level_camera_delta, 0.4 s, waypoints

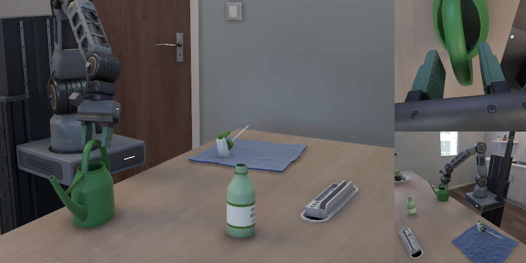R -259 379 1421, -8 94 -33, -97 0 25, 42. Camera 567, 0 24 97, 100 1 0

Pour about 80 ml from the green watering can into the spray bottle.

R499502499500500500460
